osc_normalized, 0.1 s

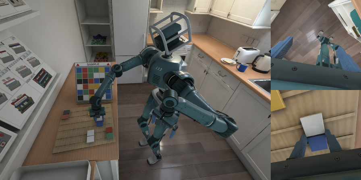R 560 17 30, -2 0 -100, -99 15 2, 46. L 271 401 295, 0 0 -100, 34 -94 0, 110. Base. Camera 577 730 876, -31 -72 -62, -93 37 4

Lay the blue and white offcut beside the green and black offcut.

[0.000, -0.001, 0.042, 0.000, 0.000, 0.000, 0.31, 0.000, 0.000, 0.000, 0.000, 0.000, 0.000, -1.00, 0.000, 0.000, 0.000]
